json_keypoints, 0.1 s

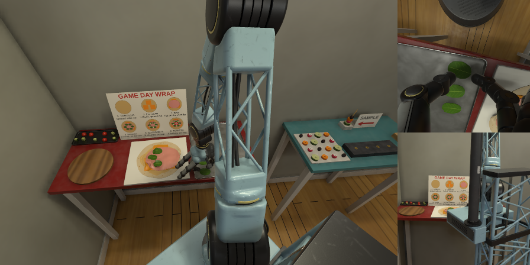R 419 -188 53, -1 -4 -100, 38 92 -4, 28, tips 0 -27 176, 30 125 157, 0 25 178, -30 125 157. Base. Camera 5 154 839, 56 -43 -71, -60 -80 0
{"arm": {"points": [419.8, -183.5, 172.6, 409.6, -210.2, 53.5, 428.0, -165.4, 51.8], "thumb": [0.0, -27.0, 176.0], "index": [30.3, 125.0, 156.6], "middle": [0.0, 24.8, 178.5], "ring": [-30.3, 124.8, 156.9]}, "base": [0.0, 0.0, 0.000]}

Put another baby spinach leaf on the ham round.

{"arm": {"points": [420.5, -184.0, 156.5, 409.3, -210.4, 37.4, 428.2, -165.2, 35.7], "thumb": [0.0, -27.3, 176.0], "index": [30.3, 124.9, 156.7], "middle": [0.0, 25.6, 178.3], "ring": [-30.3, 125.1, 157.1]}}
